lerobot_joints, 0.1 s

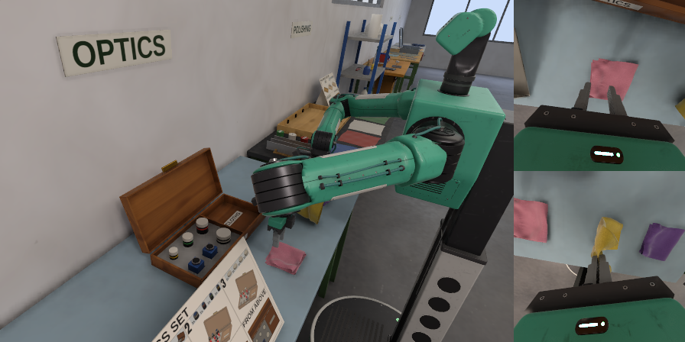R joints 73 24 -97 119 -111 86 -105, 406 -24 181, 1 0 -100, 38 -93 0, 2. L joints 88 52 -126 120 -112 59 -104, 431 254 106, 0 -1 -100, 1 -100 1, 33. Torso joints 775. Base. Camera 155 1040 829, 38 -79 -48, -88 -46 6
{"right_j1.pos": 73.5, "right_j2.pos": 23.8, "right_j3.pos": -97.2, "right_j4.pos": 119.2, "right_j5.pos": -110.7, "right_j6.pos": 85.6, "right_j7.pos": -105.0, "right_grip.pos": 2, "left_j1.pos": 87.5, "left_j2.pos": 51.6, "left_j3.pos": -125.5, "left_j4.pos": 120.2, "left_j5.pos": -112.4, "left_j6.pos": 58.8, "left_j7.pos": -104.2, "left_grip.pos": 30, "t1.pos": 775.3, "forward.pos": 0.0, "left.pos": 0.0, "turn_left.pos": 0.0}

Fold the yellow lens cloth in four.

{"right_j1.pos": 73.0, "right_j2.pos": 22.9, "right_j3.pos": -97.3, "right_j4.pos": 118.3, "right_j5.pos": -111.1, "right_j6.pos": 85.5, "right_j7.pos": -104.0, "right_grip.pos": 0, "left_j1.pos": 87.5, "left_j2.pos": 51.6, "left_j3.pos": -125.5, "left_j4.pos": 120.1, "left_j5.pos": -112.4, "left_j6.pos": 58.8, "left_j7.pos": -104.2, "left_grip.pos": 30, "t1.pos": 775.2, "forward.pos": 0.0, "left.pos": 0.0, "turn_left.pos": 0.0}
